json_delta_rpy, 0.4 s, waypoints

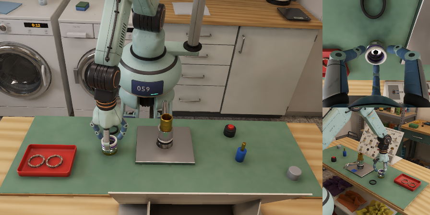R 464 -125 63, -1 0 -100, 50 87 -1, 57, tips 0 -37 146, 32 18 147, -32 19 146. Base. Camera 1176 -7 764, -79 5 -62, 3 100 5

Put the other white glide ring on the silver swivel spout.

{"arm": {"position": {"x": 0.1, "y": 0.0, "z": 0.8}, "rotation": {"roll": -0.3, "pitch": -0.2, "yaw": -0.5}, "grip": 0.32, "thumb": {"thumb_x": 0.0, "thumb_y": 6.0, "thumb_z": 0.0}, "index": {"index_x": -5.1, "index_y": -2.8, "index_z": 0.0}, "middle": {"middle_x": 3.9, "middle_y": -2.5, "middle_z": 0.0}}, "base": {"forward": 0.2, "left": 0.5, "turn_left": 0.0}}
